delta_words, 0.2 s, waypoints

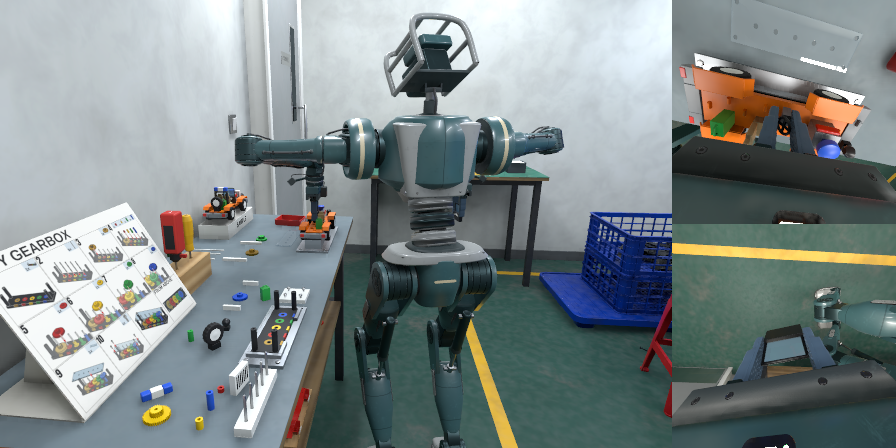R 476 424 1650, 0 100 0, 15 0 -99, 51. L -81 414 1550, -1 100 -4, 12 4 99, 16. Base. Camera 1298, 0 27 96, 100 1 0

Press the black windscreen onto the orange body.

R left 1 up 1 away 1 tipaway 0 close 9 L down 4 near 1 tipnear 1 close 16 B500500500
